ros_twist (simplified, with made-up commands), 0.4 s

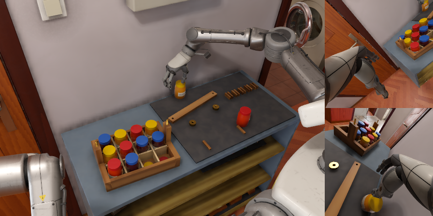R 768 -191 131, 0 0 -100, 19 98 0, 59, tips 12 13 134, 26 88 135, 7 89 135, -11 43 71. L 548 517 265, 0 0 -100, -94 34 0, 104, tips 9 10 133, 25 -112 135, 7 -113 135, -11 -113 131. Base. Camera 18 555 944, 55 -49 -68, -65 -76 2

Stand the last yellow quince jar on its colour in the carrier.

right_twist: {linear: {x: 0.052, y: -0.119, z: -0.022}, angular: {x: 0.00, y: 0.01, z: -0.35}}
right_gripper: {position: 0.059}
right_thumb: {thumb_x: 0.000, thumb_y: 0.000, thumb_z: 0.000}
right_index: {index_x: 0.000, index_y: 0.000, index_z: 0.000}
right_middle: {middle_x: 0.000, middle_y: 0.000, middle_z: 0.000}
right_ring: {ring_x: 0.000, ring_y: 0.000, ring_z: 0.000}
left_twist: {linear: {x: 0.000, y: 0.000, z: 0.000}, angular: {x: 0.00, y: 0.00, z: 0.00}}
left_gripper: {position: 0.104}
left_thumb: {thumb_x: 0.000, thumb_y: 0.000, thumb_z: 0.000}
left_index: {index_x: 0.000, index_y: 0.000, index_z: 0.000}
left_middle: {middle_x: 0.000, middle_y: 0.000, middle_z: 0.000}
left_ring: {ring_x: 0.000, ring_y: 0.000, ring_z: 0.000}
cmd_vel: {linear: {x: 0.000, y: 0.000}, angular: {z: 0.000}}
